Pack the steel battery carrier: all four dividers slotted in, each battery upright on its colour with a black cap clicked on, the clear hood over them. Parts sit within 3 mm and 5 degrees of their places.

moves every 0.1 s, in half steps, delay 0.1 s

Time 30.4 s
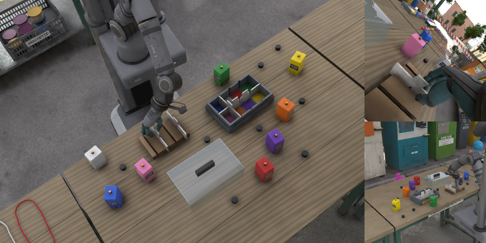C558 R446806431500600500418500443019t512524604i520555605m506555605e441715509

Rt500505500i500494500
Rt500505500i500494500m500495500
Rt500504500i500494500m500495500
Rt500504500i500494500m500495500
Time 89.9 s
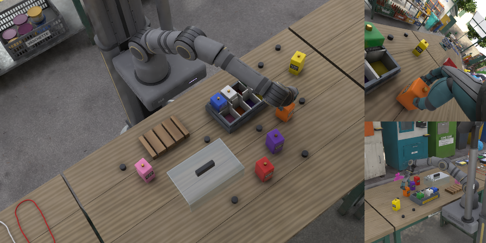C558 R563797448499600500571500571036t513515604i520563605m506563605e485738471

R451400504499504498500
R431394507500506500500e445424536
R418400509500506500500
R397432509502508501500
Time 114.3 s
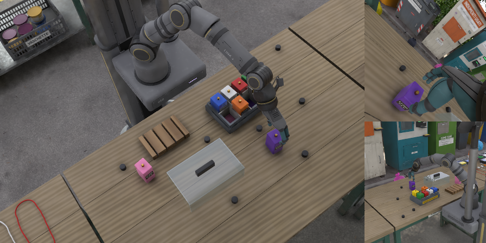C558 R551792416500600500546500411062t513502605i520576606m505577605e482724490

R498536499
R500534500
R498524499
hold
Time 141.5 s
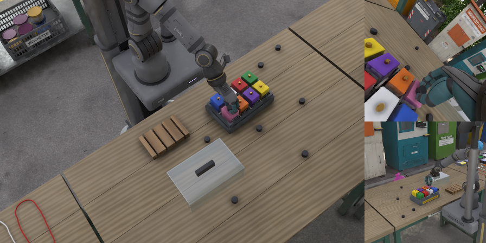C558 R514793444500600500557500418015t513525604i520553605m505554605e443707505

Rt501506499m500496499
Rt500502500i500499500m500499500
Rt500499500i500501500m500501500
Rt500499500i500502500m500502500
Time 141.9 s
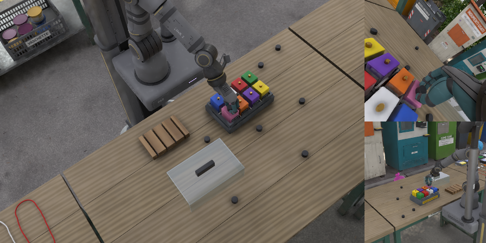C558 R514793444500600500557500418016t513525604i520553605m506554605e443707505

Rt500498500i500502500m500502500
Rt500498500i500503500m500503500
Rt500495500i500506500m500505500
Rt500495500m500505500
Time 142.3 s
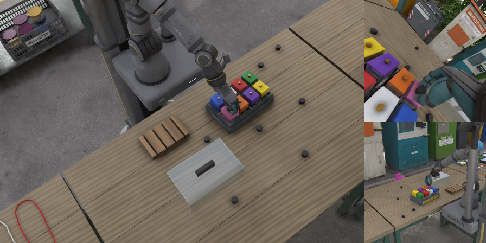C558 R514793444500600500557500418022t513522604i520556605m506557605e443707505

Ri500504500
Rm500502500
R498494499t500498500
R499470498
R499446489500498500500
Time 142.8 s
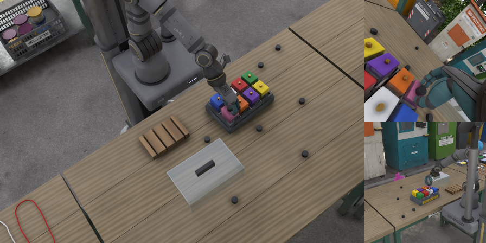C558 R514793444500600500557500418031t513518604i520561605m506561605e443707505

R498444449500496500500
R500460402500494500500
R499482362500492500500
R498494347500490500500
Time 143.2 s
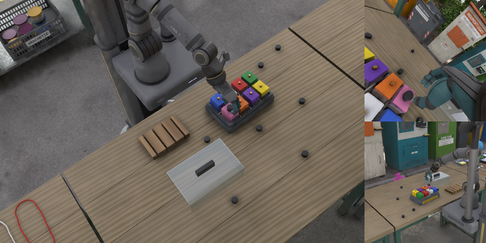C558 R514785440500600500558500419032t513517604i520561605m506561605e442707504

R496500344500490500500
R495500342500490500500
R495500342498490499500
R497500343498490499500
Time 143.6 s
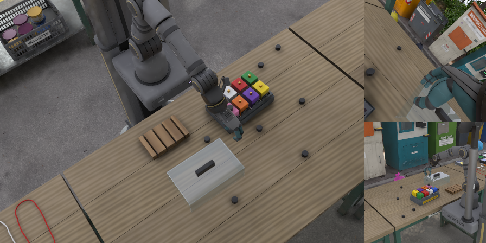C558 R514784411500600501563501422032t513517604i520561605m506562605e452710488

R496502344498490499500
R498506347498490499500
R497530363498490499500
R496558386499492498500
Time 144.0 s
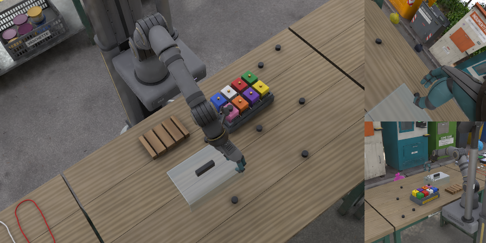C558 R513784383499600501568501427032t513517604i520561605m506562605e457721468

R498590429
R498604464
R499600489498500499500
R501580498
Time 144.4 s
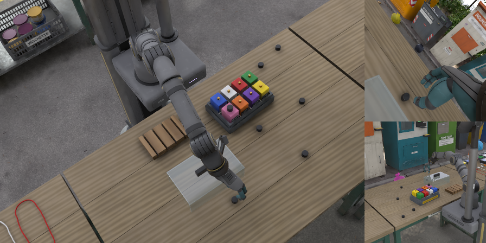C558 R513797368500600501571500429032t513517604i520561605m506562605e460736454

R500548500
R499522502
hold
hold
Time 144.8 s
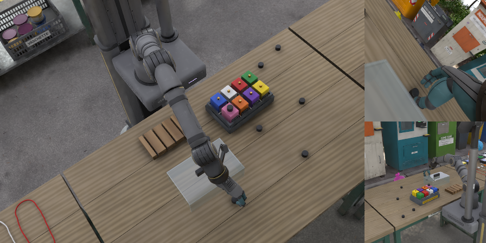C558 R513808368500600500571500429032t513517604i520561605m506562605e460739452

hold
hold
hold
R502498501
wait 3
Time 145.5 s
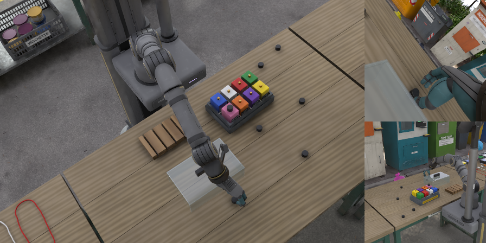C558 R513808368500600500571500429032t513517604i520561605m506562605e460739452

R499512502
R499526502
R499536502
R499534502
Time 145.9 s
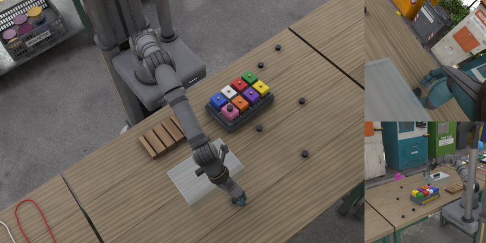C558 R513811368500600500571500429032t513517604i520561605m506562605e460740452

R499524502
hold
hold
hold
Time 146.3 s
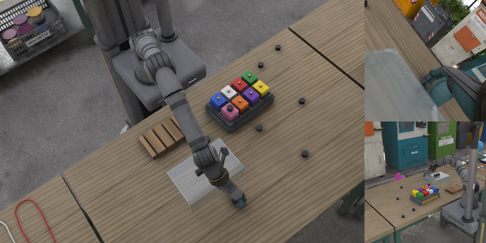C558 R513815368500600500571500429032t513517604i520561605m506562605e460741451

Rt500503500i500497500m500498500
Rt500505500i500495500m500495500
hold
Rt500504500i500495500m500495500
Rt500503500i500495500m500495500
Rt500503500i500495500m500495500
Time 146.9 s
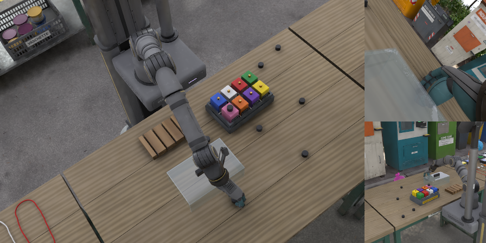C558 R513815368500600500571500429023t513521604i520557605m506557605e460741451

Rt500503500i500495500m500495500
Rt500499500i500495500m500501500
Rt500503499i500499499m500499499
Rt501508498i500498499m500497498
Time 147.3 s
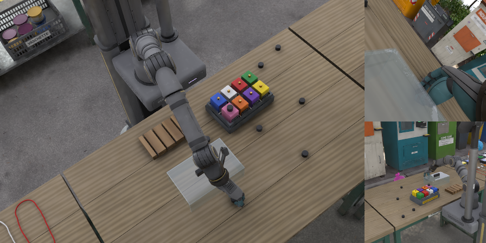C558 R513815368500600500571500429018t513522605i520552606m506553606e460741451

R500494500t501509498
R500470500t500506499
R500440500t500506499i499497499
R498406499
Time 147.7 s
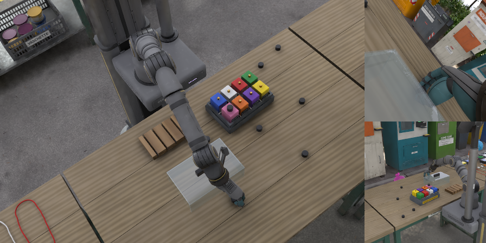C558 R513814368500600500571500429016t513524604i520552605m506553605e460741451

R499386504t501508498i499496499m499496499
R500376515
R504380535500502500500
R509412576500504500500t501508498m500496499
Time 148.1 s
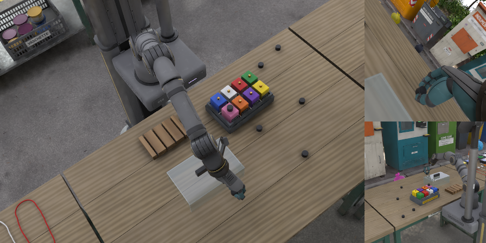C558 R513795369500600500571500429016t513524604i520551605m505553605e459735455

R514446613502508501500
R515478640502508501500t501509498i499496499
R516492649502510501500t501510497i499495498m500495498
R516500651500508500500
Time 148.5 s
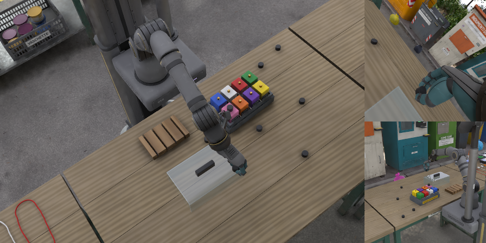C558 R515783386500600500568500426016t513524604i520551605m505553605e457720470

R518500651500510500500
R518500651502508501500
R518500649502508501500
R517502647502508501500
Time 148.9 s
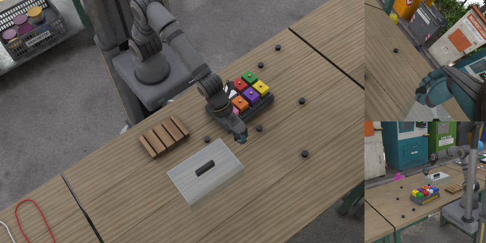C558 R518783413501600499563499423015t513524604i520551605m505552605e453710489

R517504645502508501500
R518510637502508501500
R516520622502508501500
R512532591
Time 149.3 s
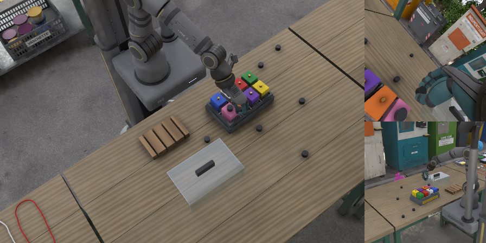C558 R521784439501600499560499420015t513524604i520551605m505552605e445707501

R507538561502504501500
R502528528
R501514511
hold
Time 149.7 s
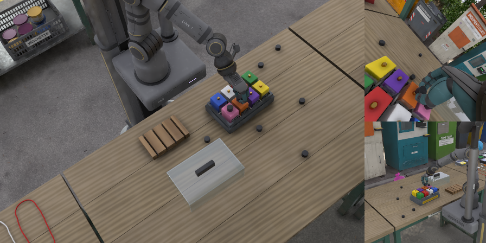C558 R523789451500600500558500418015t513524604i520551605m505552605e444707504

hold
hold
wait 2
R499500496
hold
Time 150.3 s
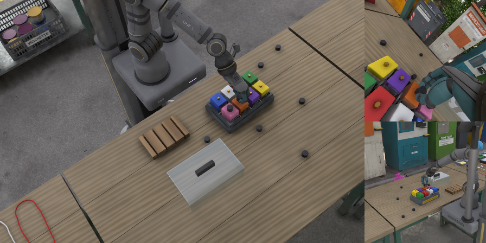C558 R523790452500600500558500418015t513524604i520551605m505552605e444707504

hold
hold
R501508496
R504514495
R504520495
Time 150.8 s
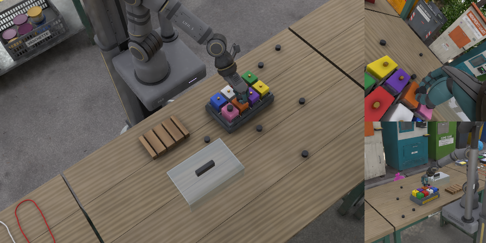C558 R523790452500600500558500418015t513524604i520551605m505552605e444707504

R501518496
R499514498
Rt500510498m500494498
hold
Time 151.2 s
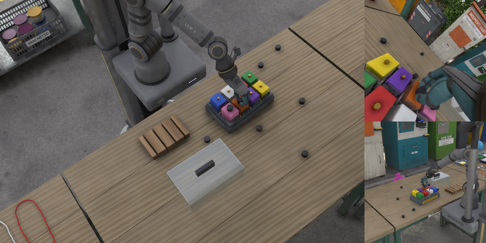C558 R524793451500600500558500418015t513524604i520551605m505552605e446707502

hold
Rt500505499i500498500m500497499
Rt500500499i500501500m499500500
Rt500499500m500501500
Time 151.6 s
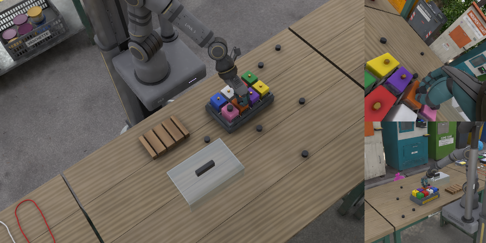C558 R524793451500600500558500418015t513524604i520551605m506552605e446707502

Rt500499500i500502500m500502500
Rt500498500i500502500m500503500
Rt500497500i500503500m500503500
Rt500494500i500507500m500507500
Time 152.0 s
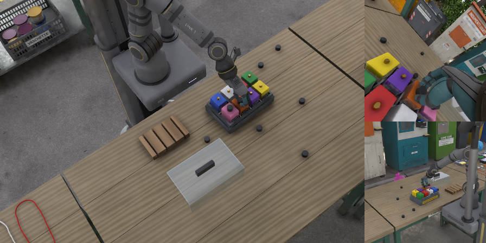C558 R524794451500600500557500418020t513522604i520553605m506554605e446707502

R500498500t500496500i500507500
hold
Ri500503500
R503486503
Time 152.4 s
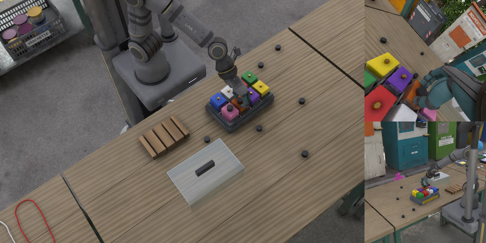C558 R524794451500600500557500418030t513517604i520560605m506560605e446707502

R509462513500498500500
R522448538500492500500
R543452573500486500500
R560468606500480500500
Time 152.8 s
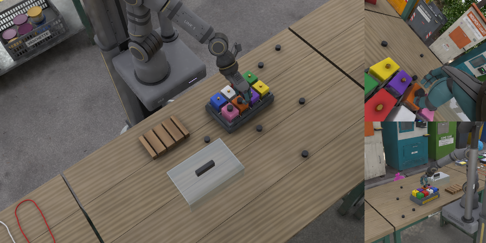C558 R525789454500600500559500419032t513517604i520562605m506561605e444707504

R572482624500476500500
R576494631500474500500
R577498634500472500500
R578500636502472501500
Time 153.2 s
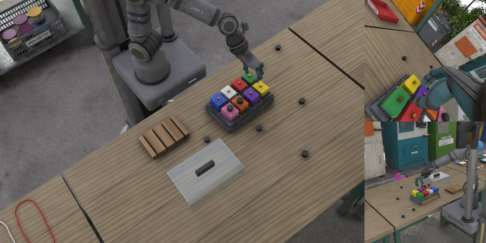C558 R537784474500600499569500428032t513517604i520562605m506561605e446707505

R577502635502472501500
R574512629502474499500
R569530619501476498500
R562548606501478498500
